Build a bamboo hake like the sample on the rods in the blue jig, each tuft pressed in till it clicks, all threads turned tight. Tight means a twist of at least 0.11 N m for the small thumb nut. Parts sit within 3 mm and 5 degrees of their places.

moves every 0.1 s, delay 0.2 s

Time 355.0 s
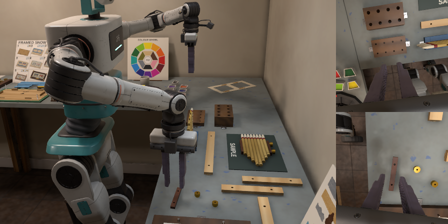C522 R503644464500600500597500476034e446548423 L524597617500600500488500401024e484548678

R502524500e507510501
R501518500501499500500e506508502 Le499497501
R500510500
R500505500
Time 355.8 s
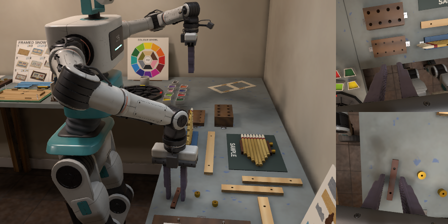C522 R503656464500600501597500477034e450553425 L524597617500600500488500401024e483548678

hold
hold
hold
hold
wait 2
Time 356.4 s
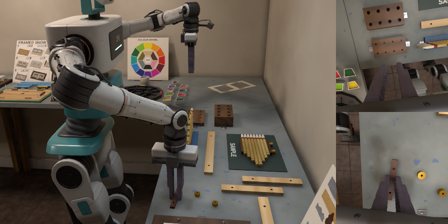C522 R503656464500600501597500477013e450553424 L524597617500600500488500401024e483548678

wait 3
R500497500
R500494500
R500489501
R501484503
R503481512
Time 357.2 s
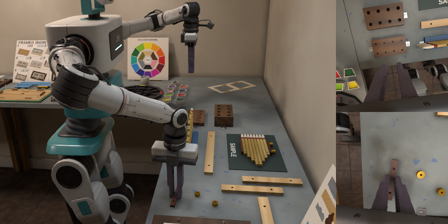C522 R503654464500600501597500477013e450552424 L524597617500600500488500401024e483548678

R504480523500499500500
R507479535
R509479543500499500500
R510478547500498500500e536489517
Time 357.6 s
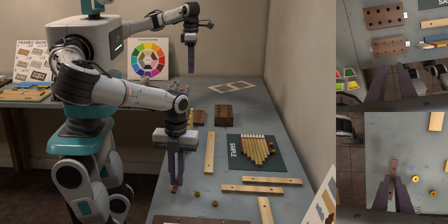C522 R504645472500600501598500478013e451550425 L524597617500600500488500401024e483548678

R510478548e538486521
R510479548500498500500
R510479548
R510479548501499500500
